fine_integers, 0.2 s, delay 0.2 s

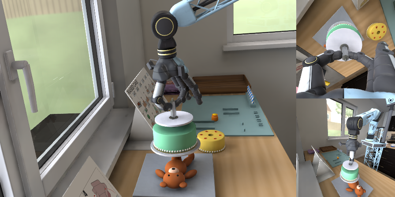R 698 553 1032, -2 -6 -100, -36 -93 7, 12, tips 0 -20 157, 30 102 174, 0 15 160, -30 95 176. Camera 235 1447 1398, 51 -81 -31, -86 -51 -9
69756,55317,103249,30232,-5618,-137,1153,0,-1980,15743,3034,10205,17393,0,1502,15956,-3034,9500,17623

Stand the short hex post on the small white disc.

69711,55375,103208,29275,-9412,-329,0,0,-1324,15419,3034,10862,16935,0,389,15301,-3034,9490,17630
